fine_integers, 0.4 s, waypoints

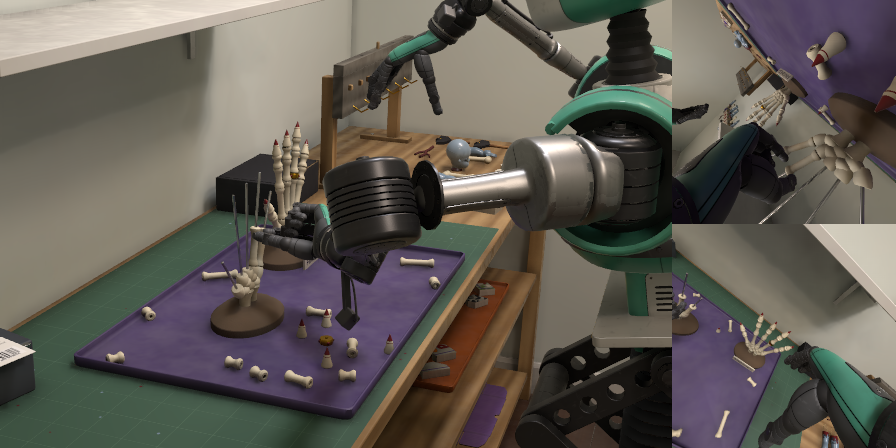R 462 -301 298, 0 0 -100, 100 0 0, 96, tips 15 -12 123, 21 106 124, 4 106 125, -13 107 122, -28 104 102. L 586 19 140, 100 1 0, -1 99 12, 10, tips 15 -29 124, 15 -65 125, 7 -43 72, -10 -41 64, -22 -40 58. Base. Camera -6 1385 644, 31 -90 -31, -94 -34 3
46155,-30069,29837,-22205,-22201,5,9600,1496,-1204,12306,2110,10566,12424,396,10633,12532,-1253,10669,12162,-2815,10436,10223,58562,1949,14038,910,15647,1004,973,1483,-2913,12417,1525,-6474,12513,650,-4297,7207,-1014,-4096,6430,-2203,-3986,5791,0,0,0

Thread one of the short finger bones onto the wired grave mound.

46118,-30043,29871,-22205,-22212,8,9600,1492,-1200,12307,2112,10562,12425,393,10631,12533,-1256,10666,12164,-2816,10434,10224,54547,9910,20340,-2494,19331,1765,968,1494,-2870,12418,1513,-6463,12512,652,-4395,7475,-1015,-3991,6578,-2147,-3878,5968,10,-8,1
